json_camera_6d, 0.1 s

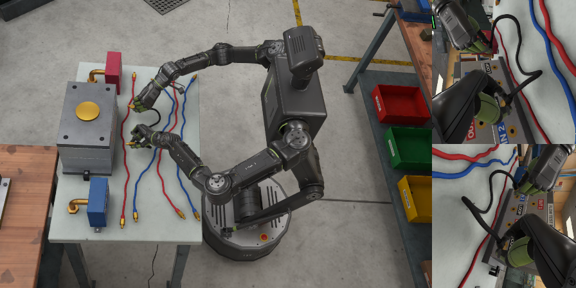R -345 -161 1909, -78 24 57, -14 82 -55, 3, tips 16 35 124, 16 60 124, 7 45 62, -10 43 56, -22 42 51. L -337 -3 1810, -78 45 43, 20 83 -52, 3, tips 14 -34 124, 16 -59 125, 7 -45 62, -10 -43 55, -22 -42 51. Base. Camera 1620, 14 -54 -83
{"right": {"position": [-0.345, -0.161, 1.909], "rotation": [0.603, 0.512, 0.612, -0.142, 0.823, -0.550], "gripper": 0.003, "thumb": [0.016, 0.035, 0.124], "index": [0.016, 0.060, 0.124], "middle": [0.007, 0.045, 0.062], "ring": [-0.010, 0.043, 0.056], "little": [-0.022, 0.042, 0.051]}, "left": {"position": [-0.337, -0.003, 1.810], "rotation": [0.588, 0.318, 0.744, 0.202, 0.832, -0.516], "gripper": 0.003, "thumb": [0.014, -0.034, 0.124], "index": [0.016, -0.059, 0.125], "middle": [0.007, -0.045, 0.062], "ring": [-0.010, -0.043, 0.055], "little": [-0.022, -0.042, 0.051]}, "base": [0.000, 0.000, 0.000]}

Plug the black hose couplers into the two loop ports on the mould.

{"right": {"position": [-0.366, -0.142, 1.907], "rotation": [0.611, 0.444, 0.656, -0.020, 0.837, -0.548], "gripper": 0.000, "thumb": [0.020, 0.070, 0.106], "index": [0.023, 0.027, 0.107], "middle": [0.007, 0.045, 0.062], "ring": [-0.011, 0.044, 0.056], "little": [-0.021, 0.041, 0.051]}, "left": {"position": [-0.359, -0.008, 1.824], "rotation": [0.601, 0.386, 0.700, 0.081, 0.842, -0.533], "gripper": 0.000, "thumb": [0.020, -0.070, 0.105], "index": [0.023, -0.026, 0.106], "middle": [0.007, -0.045, 0.063], "ring": [-0.011, -0.043, 0.055], "little": [-0.022, -0.042, 0.050]}, "base": [0.000, 0.000, 0.000]}
